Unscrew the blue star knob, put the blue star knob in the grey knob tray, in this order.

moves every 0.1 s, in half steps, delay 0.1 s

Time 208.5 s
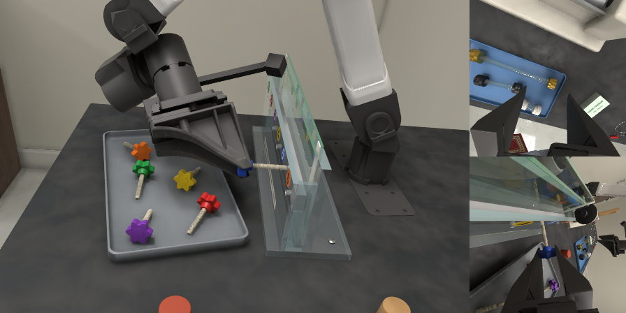C532 R511572355536548420496415448039 L494567229501600501512501401075

R509510504588494495500
R506504511610492502500
R496502514617490507500
R489498513614492509492
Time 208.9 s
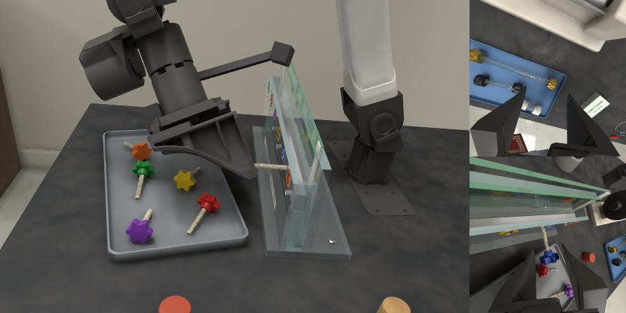C532 R514575356543581459496457410050 L494567229501600501512501401075

R491494509581494506500
R496496505538498502474
R502500499486500499500
R501500490444504498500
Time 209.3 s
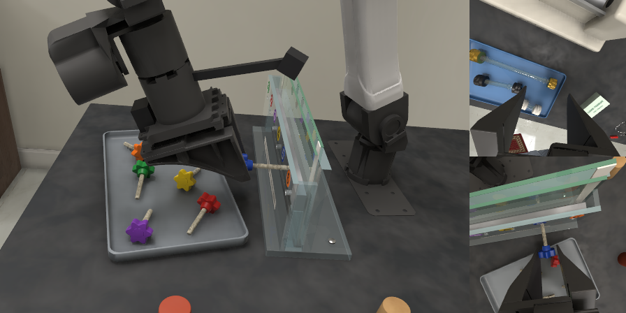C532 R512574358540592499499499400027 L494567229501600501512501401075

R504498486408506498500
R505498484390508498500
R506498481380510497500
R506496481383510495500
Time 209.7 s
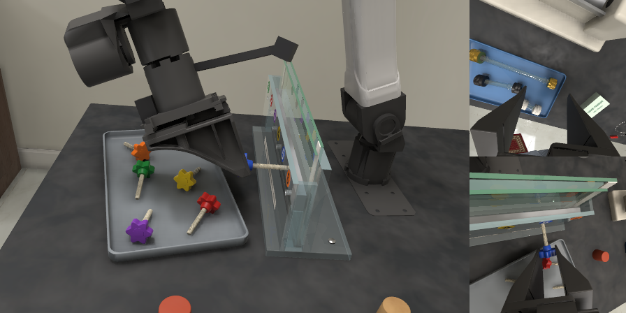C532 R511573356539576448498445417026 L494567229501600501512501401075

R508500485417508493500
R509504488459504492524
R514508492511500492500
R514512497554498491500
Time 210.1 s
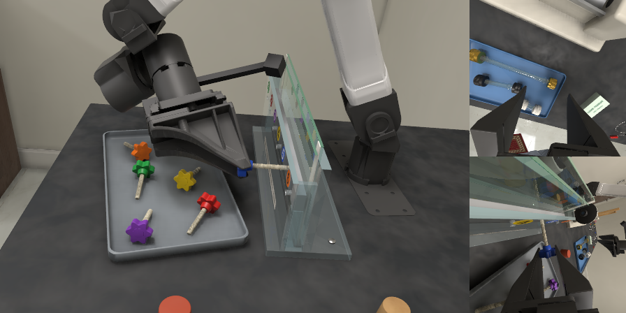C532 R511572355536547419496414448046 L494567229501600501512501401075

R509510504589494497500
R501504511611492503500
R494500515619490506500
R490498515614490509492
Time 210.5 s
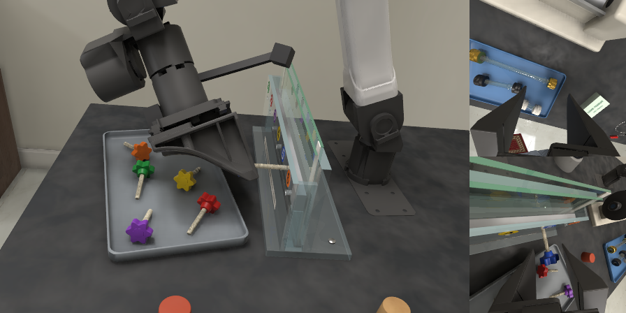C532 R513575356543580459495457410050 L494567229501600501512501401075

R495494512581494506500
R498496505545498503500
R501500502
hold
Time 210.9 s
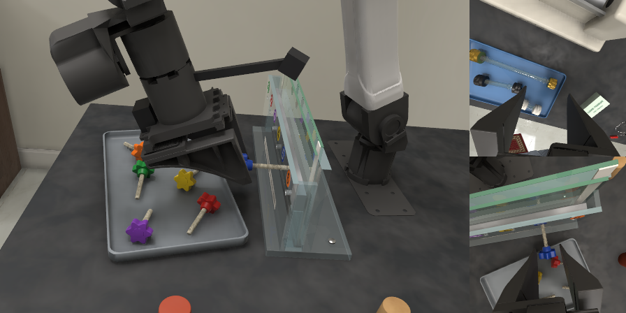C532 R513575358540592501499501400042 L494567229501600501512501401075

hold
R497500495472502499476
R496500493440504499500
R499498489408506498500
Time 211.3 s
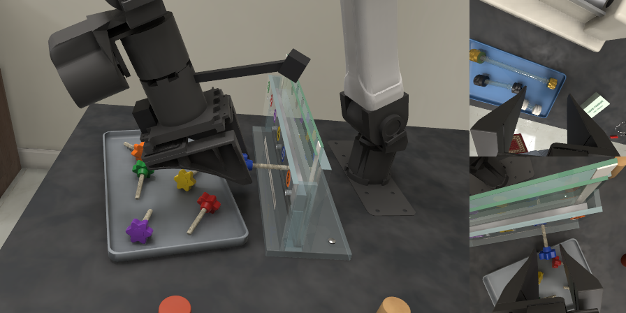C532 R512575357541591493499492400027 L494567229501600501512501401075

R500496484389510501500
R501494481381512499500
R503494480384512497500
R505498484416510496490
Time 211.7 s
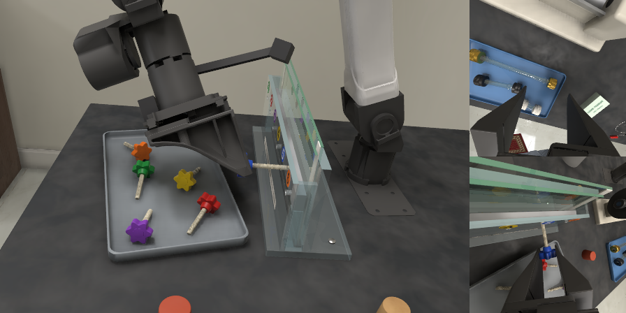C532 R512573355539565435497430428026 L494567229501600501512501401075

R508502489458506493524
R510506493512502493500
R511510499554498491500
R508510507589494497500
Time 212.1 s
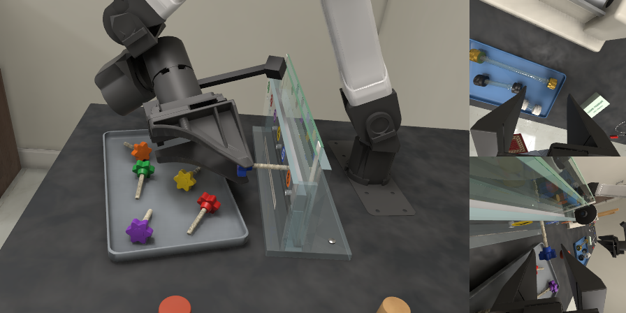C532 R512574354538552423494419442050 L494567229501600501512501401075

R502504512608492502500
R494500515619490506500
R490498515614492509492
R492494511581494506500
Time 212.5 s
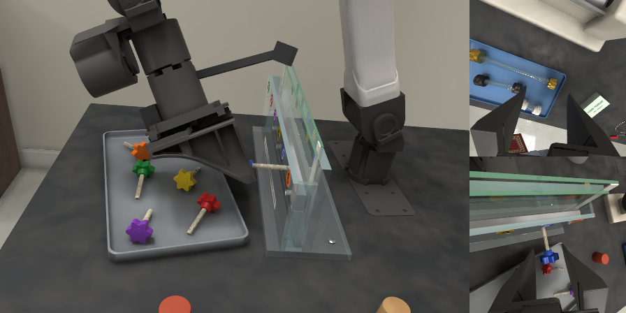C532 R513575357542587476497475403046 L494567229501600501512501401075

R497496506538496502476
R501500497486500499500
R502500492446504497500
R502498487410506499500
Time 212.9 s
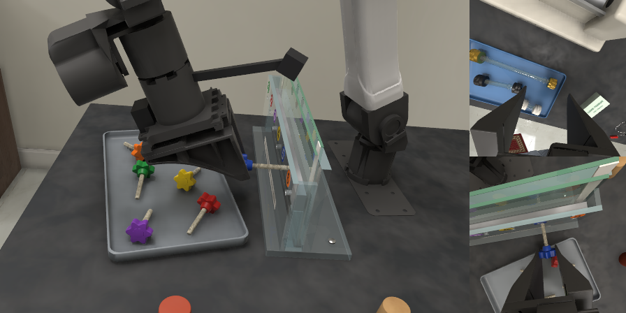C532 R512575357541591492499491400026 L494567229501600501512501401075

R505498484388508499500
R506498481378510498500
R506498481382510496500
R506500485417508495500
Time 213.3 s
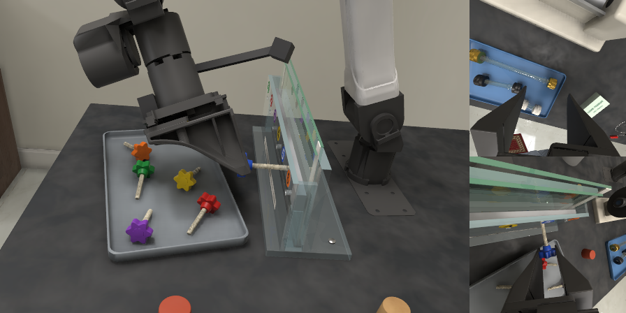C532 R511573355538565434497429429026 L494567229501600501512501401075

R509504488459504492524
R511508492514500492500
R512512498554498491500
R511510508591494496500
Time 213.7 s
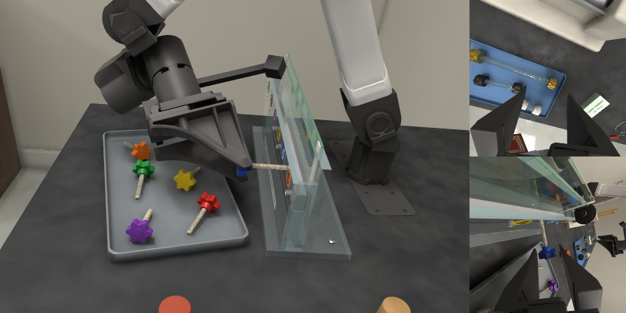C532 R511573354538552423494419442050 L494567229501600501512501401075

R507504512609492500500
R497500515617492505500
R490498515614492509492
R492494511582494508500
